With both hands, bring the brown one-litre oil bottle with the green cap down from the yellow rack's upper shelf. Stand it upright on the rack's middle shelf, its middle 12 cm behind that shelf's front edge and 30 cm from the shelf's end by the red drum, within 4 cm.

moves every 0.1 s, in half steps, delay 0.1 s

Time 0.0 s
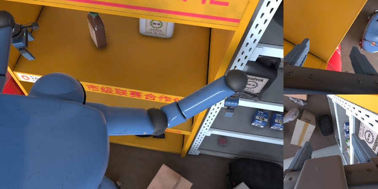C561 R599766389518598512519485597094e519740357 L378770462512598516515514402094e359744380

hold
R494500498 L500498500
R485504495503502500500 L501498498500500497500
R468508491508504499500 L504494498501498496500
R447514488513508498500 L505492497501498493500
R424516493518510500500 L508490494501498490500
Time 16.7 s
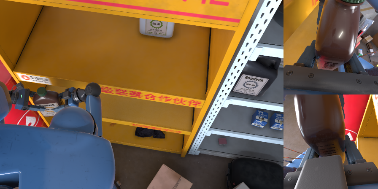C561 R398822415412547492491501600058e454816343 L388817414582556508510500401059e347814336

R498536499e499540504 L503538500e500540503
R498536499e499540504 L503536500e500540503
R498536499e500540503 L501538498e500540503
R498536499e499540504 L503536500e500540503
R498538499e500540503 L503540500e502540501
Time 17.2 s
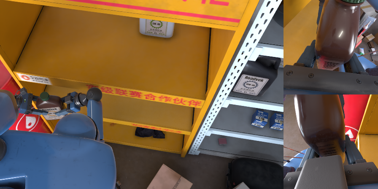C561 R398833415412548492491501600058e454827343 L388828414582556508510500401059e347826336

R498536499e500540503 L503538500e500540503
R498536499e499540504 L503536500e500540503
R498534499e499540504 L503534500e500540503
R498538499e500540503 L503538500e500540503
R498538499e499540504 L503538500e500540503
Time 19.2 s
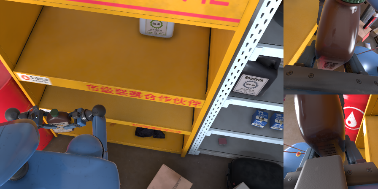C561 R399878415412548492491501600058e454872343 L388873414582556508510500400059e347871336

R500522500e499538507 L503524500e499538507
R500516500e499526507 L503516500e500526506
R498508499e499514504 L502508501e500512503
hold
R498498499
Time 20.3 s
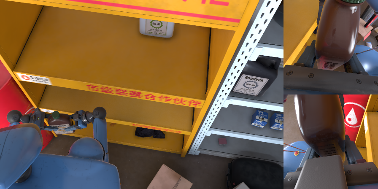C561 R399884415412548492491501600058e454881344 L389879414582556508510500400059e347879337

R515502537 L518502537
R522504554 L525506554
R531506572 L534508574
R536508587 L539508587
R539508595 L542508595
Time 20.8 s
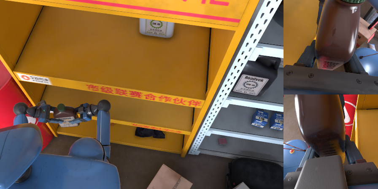C561 R405886430412547492491501600059e455879355 L395881429583556508509500400059e347876347

R542508598 L544510599
R542510598 L545510597
R542508598 L544508599
R541508596 L544508596
R539508592 L540508591
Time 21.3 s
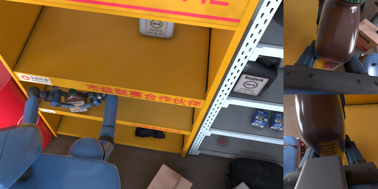C561 R416889457412547491490501600059e459869380 L406884456583556507509499400059e352864370

R532510576 L532510576
R524512558 L527512558
R517516536 L517516536
R508518518 L508518518
R503516508 L503516508
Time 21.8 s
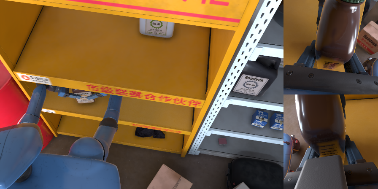C561 R423894473412547491490501600058e464853399 L413889472583556507509499400059e356847388

R502508504 L502508504
R502502501501500498500
R500500500
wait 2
R498502499500502500535 L500502500500498500535
hold
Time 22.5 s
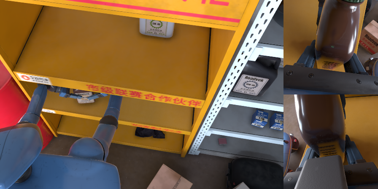C561 R423896473412547491490500599058e464850402 L414891472582556507509500400059e356845390

hold
hold
R500500500
hold
hold
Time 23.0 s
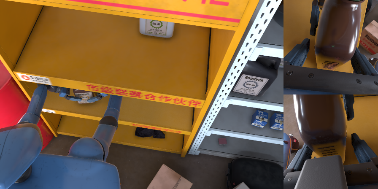C561 R423897473412547492491500600093e464851401 L414891473582556508510500400094e356845390

hold
R504500501500502497500 L497500500500498500500
R509500502501506496500 L492498501500494500500
R516498503501512490500 L483498498500486503500
R526498504500520484500 L474496499500478506500
R533496502500528482500 L470496495498472506500
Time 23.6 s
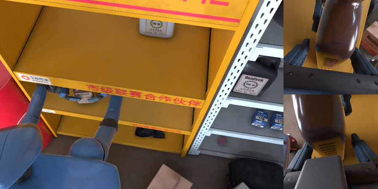C561 R425897474414551496496500600093e464854398 L412891473581557512515500401094e356849386

R537496500499530480500 L467494492498468506500
R538496493497530479500 L466496487498468509500
R537496485496530480500 L469496478495468512500
R537498466496530483500 L472496459494470513500
R537498442496530486500 L474494435493472515500
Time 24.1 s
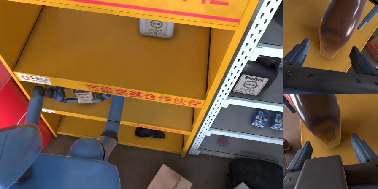C561 R435896473427567517523500597093e464865384 L403890469569564533543500410094e354863371

R533496420498526490500 L481494415491476516500
R523496409498518496500 L492496406491482513500
R517498414500510500500 L498498411492490509500
R510500427500504503500 L502500425493496508500
R506500447500502503500 L502500446495498506500
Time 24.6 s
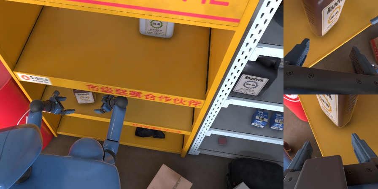C561 R443895452438572531544500590093e461877360 L398889447553574541561500421094e354875350

R503500466 L502500464
R503500481500500500500 L501500480499500502500
R501500493
hold
hold
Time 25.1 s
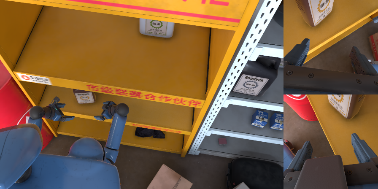C561 R445895443438572532545500589093e460879352 L398889438550577540562500422094e354877344

hold
L500500500
R500500503 L502500501
hold
hold
hold
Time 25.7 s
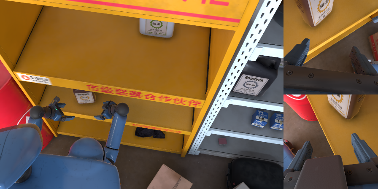C561 R444895443438572531545500589093e460879352 L399889439550577540562500421094e354877344

hold
hold
hold
hold
hold
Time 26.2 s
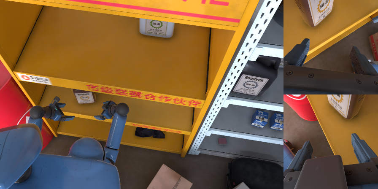C561 R444895443438572531545500589093e460879352 L399889439550577540562500421094e354877344

hold
hold
hold
hold
hold
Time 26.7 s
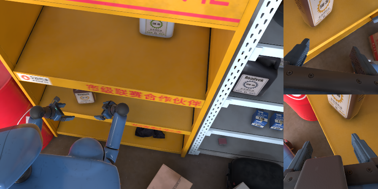C561 R444895443438572531545500589093e460879352 L399889439550577540562500421094e354877344

done
